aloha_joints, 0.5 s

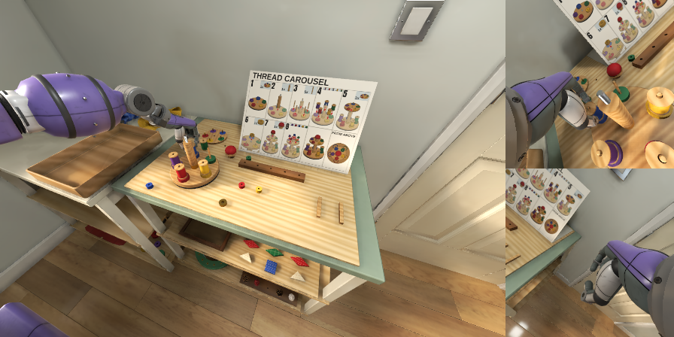R joints 102 71 -43 105 -102 83 -161, 534 -345 231, 0 0 -100, 99 17 0, 12, tips 17 28 106, 18 66 108, 6 43 74, -10 40 66. L joints 135 71 -114 85 98 -41 -4, 587 405 77, 0 0 -100, -97 26 0, 14, tips 15 -26 124, 15 -66 125, 6 -45 63, -11 -43 56. Torso joints 331. Base. Head 20 43. Camera 190 28 436, 69 24 -68, 33 -94 0
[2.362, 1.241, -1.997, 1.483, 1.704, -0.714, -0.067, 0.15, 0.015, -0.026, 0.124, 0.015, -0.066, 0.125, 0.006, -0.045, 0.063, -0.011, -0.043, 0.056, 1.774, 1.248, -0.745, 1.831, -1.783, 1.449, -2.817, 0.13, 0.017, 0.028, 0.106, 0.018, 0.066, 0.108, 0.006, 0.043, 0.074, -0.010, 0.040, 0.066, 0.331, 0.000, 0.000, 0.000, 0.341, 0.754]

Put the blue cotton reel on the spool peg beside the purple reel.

[2.361, 1.241, -1.997, 1.483, 1.704, -0.713, -0.066, 0.20, 0.015, -0.023, 0.124, 0.015, -0.070, 0.126, 0.006, -0.045, 0.063, -0.011, -0.043, 0.056, 1.774, 1.248, -0.745, 1.831, -1.783, 1.449, -2.817, 0.13, 0.017, 0.027, 0.106, 0.017, 0.066, 0.108, 0.006, 0.043, 0.074, -0.010, 0.040, 0.066, 0.331, 0.000, 0.000, 0.000, 0.341, 0.754]
